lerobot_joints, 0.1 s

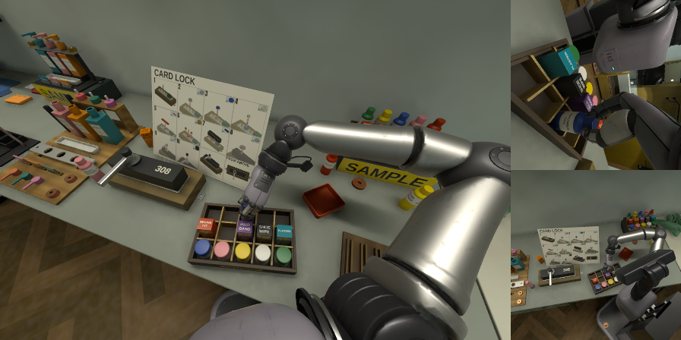R joints 124 60 65 125 -30 -66 -112, 322 -42 104, 19 41 -89, -88 47 2, 16, tips 12 25 104, 20 53 106, 5 53 106, -8 36 47. Torso joints 627. Base. Head -13 52. Camera 124 -18 493, 61 -13 -78, -22 -98 0
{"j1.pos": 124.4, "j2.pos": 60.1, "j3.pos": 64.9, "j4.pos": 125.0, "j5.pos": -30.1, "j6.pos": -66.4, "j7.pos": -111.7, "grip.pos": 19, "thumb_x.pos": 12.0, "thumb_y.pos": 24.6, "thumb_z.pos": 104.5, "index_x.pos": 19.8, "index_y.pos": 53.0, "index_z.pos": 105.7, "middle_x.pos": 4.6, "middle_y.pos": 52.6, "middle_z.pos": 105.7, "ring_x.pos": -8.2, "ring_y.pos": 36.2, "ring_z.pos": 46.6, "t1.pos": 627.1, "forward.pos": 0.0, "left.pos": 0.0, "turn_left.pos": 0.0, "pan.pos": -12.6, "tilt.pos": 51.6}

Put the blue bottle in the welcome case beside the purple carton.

{"j1.pos": 124.2, "j2.pos": 60.3, "j3.pos": 64.7, "j4.pos": 125.0, "j5.pos": -30.3, "j6.pos": -66.3, "j7.pos": -112.0, "grip.pos": 1, "thumb_x.pos": 13.7, "thumb_y.pos": 44.6, "thumb_z.pos": 97.5, "index_x.pos": 18.2, "index_y.pos": 42.2, "index_z.pos": 102.3, "middle_x.pos": 4.4, "middle_y.pos": 42.6, "middle_z.pos": 101.5, "ring_x.pos": -8.2, "ring_y.pos": 36.2, "ring_z.pos": 46.5, "t1.pos": 627.1, "forward.pos": 0.0, "left.pos": 0.0, "turn_left.pos": 0.0, "pan.pos": -12.6, "tilt.pos": 51.6}
